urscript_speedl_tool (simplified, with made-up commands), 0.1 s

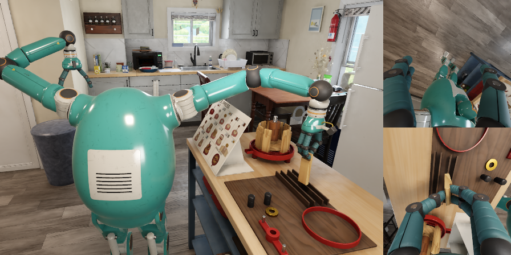R 433 415 814, 0 100 0, -90 0 -44, 4, tips 0 -9 145, 12 11 146, -12 11 146. L -591 267 1255, 0 100 0, 76 0 65, 126, tips 0 75 145, 12 -74 147, -12 -74 147. Base. Camera 605, 0 36 93, 100 -1 0

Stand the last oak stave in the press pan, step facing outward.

right: speedl(in_tool([-0.192, -0.111, -0.041, -0.04, -0.04, -0.90]), a=5)
right: rq_move(255)
right: set_thumb([0.000, 0.000, 0.000])
right: set_index([0.000, 0.000, 0.000])
right: set_middle([0.000, 0.000, 0.000])
left: speedl(in_tool([0.000, 0.000, 0.000, 0.00, 0.00, 0.00]), a=5)
left: rq_move(0)
left: set_thumb([0.000, 0.000, 0.000])
left: set_index([0.000, 0.000, 0.000])
left: set_middle([0.000, 0.000, 0.000])
set_base([0.000, 0.000, 0.00])
